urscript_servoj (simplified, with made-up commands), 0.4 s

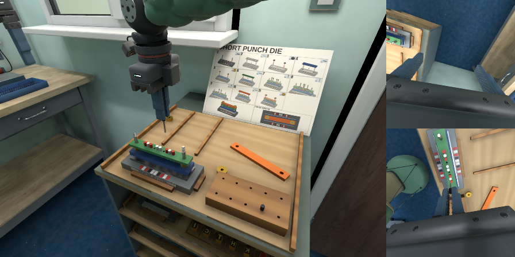R joints 130 23 -112 108 -56 76 -11, 646 47 209, 0 0 -100, 100 -9 0, 7. L joints -8 128 26 114 130 -87 34, 589 405 324, 0 0 -100, 0 100 0, 110. Torso joints 473. Base. Camera 310 -170 431, 76 32 -56, 37 -93 -3
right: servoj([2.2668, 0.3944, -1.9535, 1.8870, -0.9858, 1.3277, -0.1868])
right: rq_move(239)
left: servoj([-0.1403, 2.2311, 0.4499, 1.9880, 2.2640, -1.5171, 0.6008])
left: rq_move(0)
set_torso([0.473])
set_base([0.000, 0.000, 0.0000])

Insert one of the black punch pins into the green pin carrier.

right: servoj([2.2141, 0.3650, -1.9910, 1.9188, -1.0493, 1.2453, -0.1408])
right: rq_move(255)
left: servoj([-0.1384, 2.2307, 0.4504, 1.9897, 2.2647, -1.5172, 0.6022])
set_base([0.000, 0.000, 0.0003])
